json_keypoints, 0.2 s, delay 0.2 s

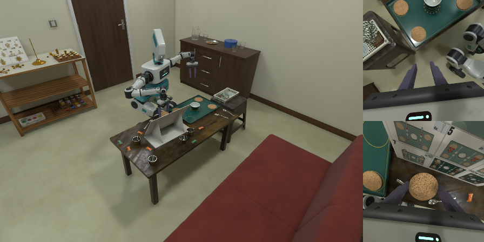R 359 -386 114, 0 -1 -100, -20 -98 1, 98. L 335 329 218, 18 -18 -97, -71 -71 0, 45. Base. Camera 1249 -1794 1245, -36 72 -59, 89 46 2
{"right": {"points": [358.6, -384.9, 233.6, 370.6, -327.9, 113.1, 346.4, -443.6, 114.0]}, "left": {"points": [312.8, 351.4, 334.2, 312.0, 306.4, 218.4, 357.8, 352.1, 218.4]}, "base": [0.0, 0.0, 0.000]}

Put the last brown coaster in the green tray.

{"right": {"points": [418.5, -276.4, 236.9, 417.5, -223.0, 116.8, 420.3, -330.7, 117.1]}, "left": {"points": [312.8, 351.6, 334.1, 312.0, 306.4, 218.3, 357.8, 352.2, 218.3]}}
